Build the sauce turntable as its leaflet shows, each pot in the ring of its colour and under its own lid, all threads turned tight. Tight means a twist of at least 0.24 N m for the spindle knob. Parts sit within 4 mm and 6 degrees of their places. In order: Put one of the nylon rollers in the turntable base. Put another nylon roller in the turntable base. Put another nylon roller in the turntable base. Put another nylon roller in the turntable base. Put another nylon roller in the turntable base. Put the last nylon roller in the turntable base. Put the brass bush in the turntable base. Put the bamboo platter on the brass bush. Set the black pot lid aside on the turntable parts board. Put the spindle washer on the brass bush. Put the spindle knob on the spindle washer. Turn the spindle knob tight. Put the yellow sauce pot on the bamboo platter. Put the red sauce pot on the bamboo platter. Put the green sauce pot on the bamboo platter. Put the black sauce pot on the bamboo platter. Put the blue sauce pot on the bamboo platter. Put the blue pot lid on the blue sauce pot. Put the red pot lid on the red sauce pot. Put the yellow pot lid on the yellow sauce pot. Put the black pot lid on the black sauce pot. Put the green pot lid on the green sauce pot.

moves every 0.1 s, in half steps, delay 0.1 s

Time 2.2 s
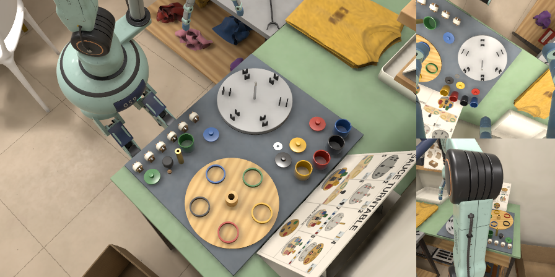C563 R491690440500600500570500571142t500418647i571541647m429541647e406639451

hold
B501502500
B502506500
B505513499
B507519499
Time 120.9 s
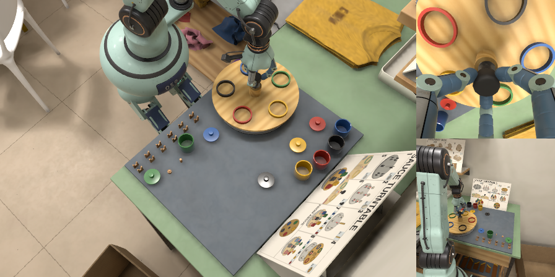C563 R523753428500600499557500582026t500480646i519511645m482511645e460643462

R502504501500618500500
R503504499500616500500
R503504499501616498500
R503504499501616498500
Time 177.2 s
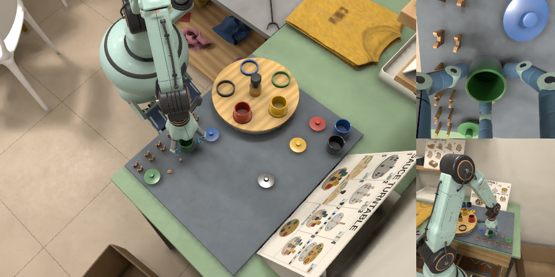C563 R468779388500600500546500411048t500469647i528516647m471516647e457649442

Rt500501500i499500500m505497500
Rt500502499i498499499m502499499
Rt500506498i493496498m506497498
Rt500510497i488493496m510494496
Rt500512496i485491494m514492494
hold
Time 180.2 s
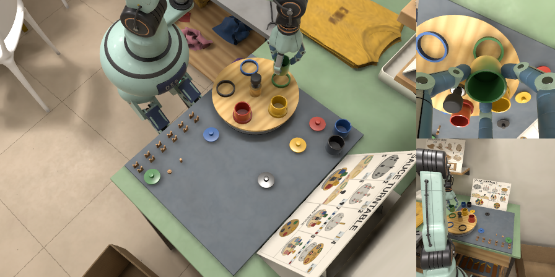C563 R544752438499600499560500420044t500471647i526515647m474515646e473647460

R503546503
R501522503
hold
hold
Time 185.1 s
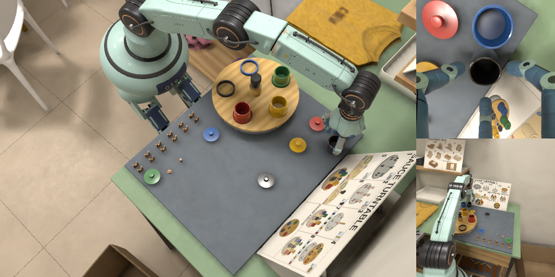C563 R583771383501600499567499426059t500463647i532519647m468519647e510698430

R499530502
R500522500
R500516500
R500510500
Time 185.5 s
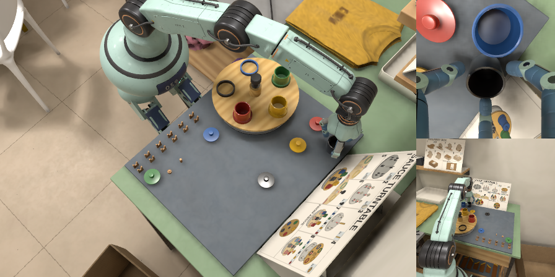C563 R583777383501600499568499427059t500463647i532519647m468519647e510700430

hold
hold
hold
Rt500506500i495497500m505498500
hold
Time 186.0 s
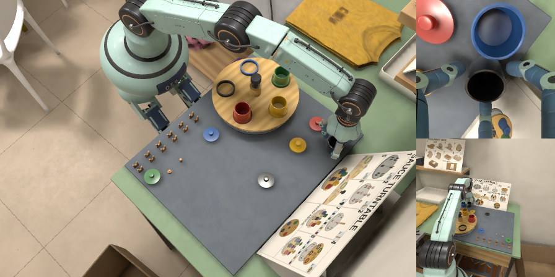C563 R583778383501600499568499427057t500464647i532518647m468518647e510700430

Rt500506500i495497500m504497500
Rt500506500i495497500m504497500
Rt500506500i495497500m504497500
Rt500502499i498499499m501499499
Rt500505498i494496498m506496498
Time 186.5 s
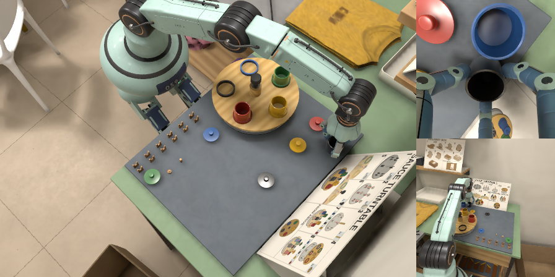C563 R583778383501600499568499427045t500470647i526515647m472516647e510700430

Rt500509496i489494495m511493495
Rt500511496i486492494m514492495
Rt500511496
R500494500i488492495
R500482500
R500464500
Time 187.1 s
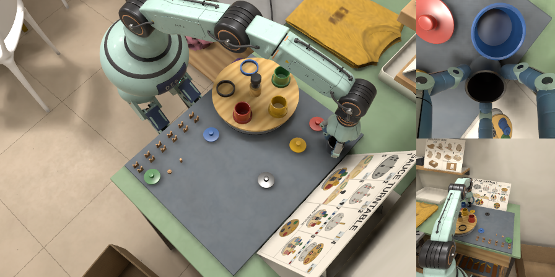C563 R583777383501600499568499427044t500471646i526515646m473516646e510699430

R497446501
R494424504
R488400508
R474386515
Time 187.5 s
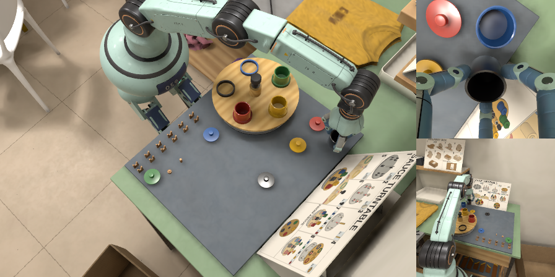C563 R582763383502600499568498427044t500471646i526515646m473516646e508692432

R456390526500500500500
R435406539
R414428549
R401458559
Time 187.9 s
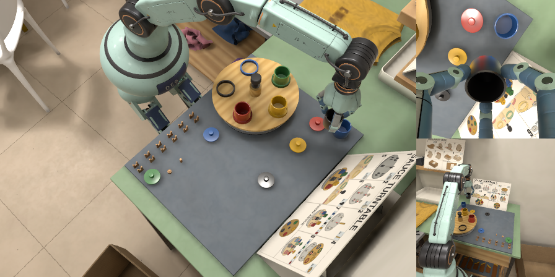C563 R570741390502600499568498427044t500471646i526515646m473516646e494669440

R395482563
R390494565
R390498565
R390500565
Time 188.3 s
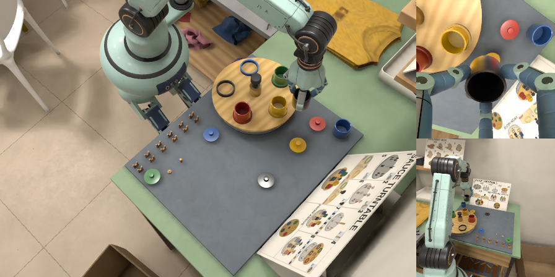C563 R547737404503600498568497427044t500471646i526515646m473516646e473650452

R390500565
R393500564
R392500566
R393508564
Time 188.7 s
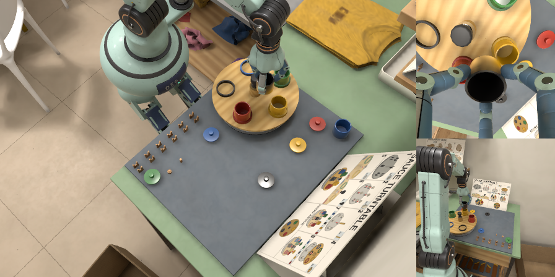C563 R523738418503600498568497427044t500471646i526515646m473516646e452641466

R397522559
R416548550
R443576536
R470582517
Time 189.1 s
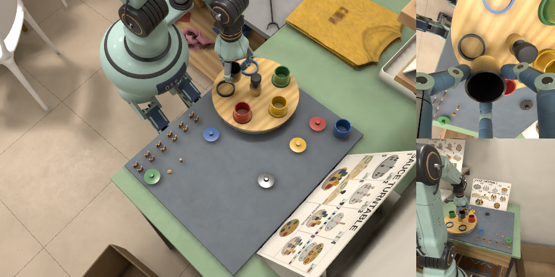C563 R503746430502600499568497427044t500471646i526515646m473516646e441639474

R488568508m512491495
R497542503
R497520501
hold
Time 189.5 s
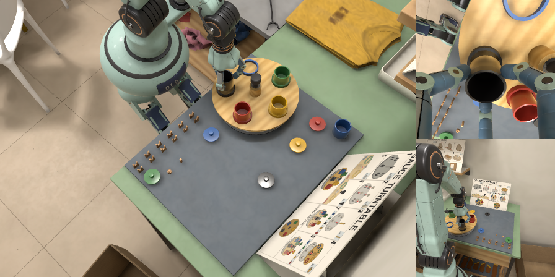C563 R500759432502600499568498427044t500471647i526515646m473515646e446639471

hold
hold
R502506501
R502512501
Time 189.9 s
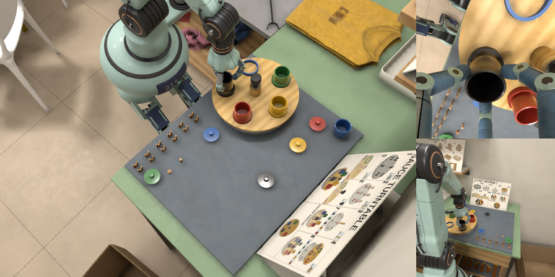C563 R500759432502600499568498427044t500471647i526515646m473515646e446639471

R500516500
R500518500
R500518500
R500514500
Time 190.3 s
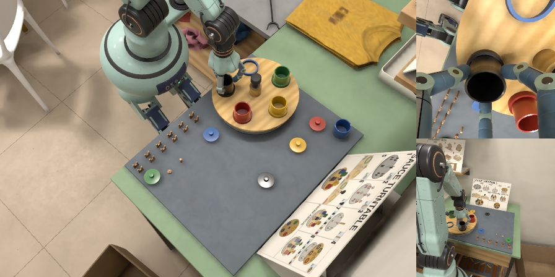C563 R500763432502600499568498427044t500471647i526515646m473515646e449640469

R500506500
hold
hold
R500500500t500505498i494496498m506496498
Rt500501500i499500500m501500500
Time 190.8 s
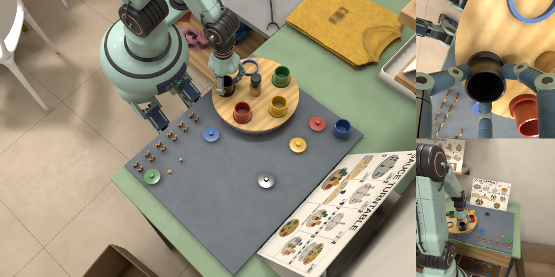C563 R500764432502600499568498427044t500470647i526515646m473515646e449640468

Rt500498500i502501500m498501500
Rt500496500i504502500m497502500
Rt500493500i505503500m495503500
Ri505503500m495503500
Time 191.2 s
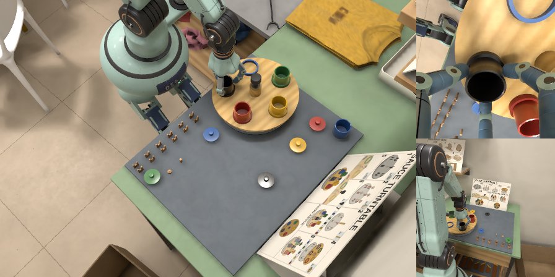C563 R500764432502600499568498427052t500466647i529517647m470517646e449640468

Rt500497500i503502500m498501500
hold
R500498500
R500490500
R500480500
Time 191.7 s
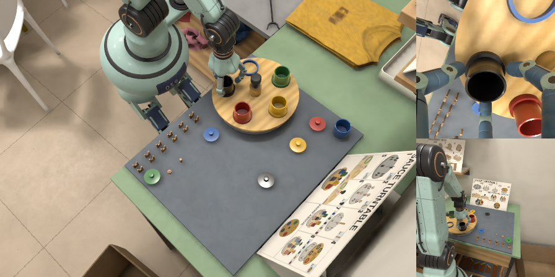C563 R500763432502600499568498427059t500463647i532519647m468519646e449640469

R500472500
R503460499
R508444497
R529438489
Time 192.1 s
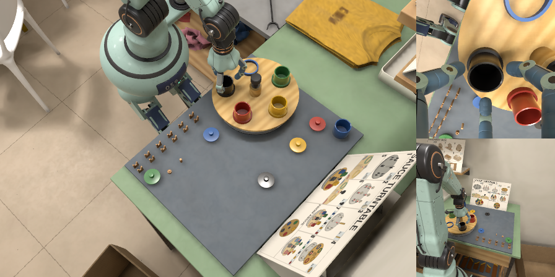C563 R500756432502600499568498427058t500463647i532519647m468519646e443639472

R563444476
R593462463
R610484455500498500500
R618498452500496500500
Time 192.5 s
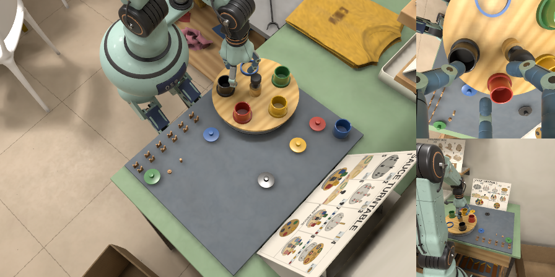C563 R516745426501600499569498427058t500463647i532519647m468519646e454641465

R617504454
R619504454500498500500
R617502454500496500500
R617502454
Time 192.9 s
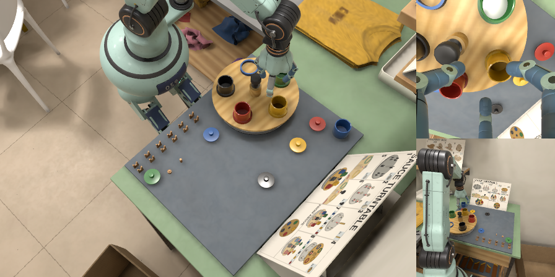C563 R542745416500600500570500429058t500463647i532519647m468519646e475650454

R615504453499496497500
R617504454499496497500
R619502454501496498500
R612518456
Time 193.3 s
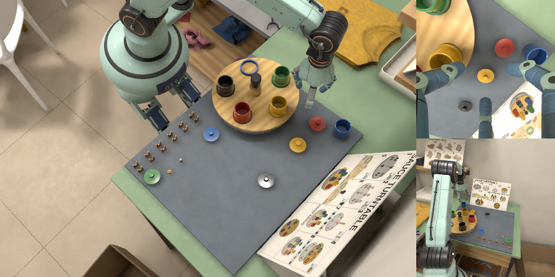C563 R567745405500600500572500431058t500463647i532519647m468519646e495667444

R605544457498498499500
R583570465498498499500
R553590480
R527588488
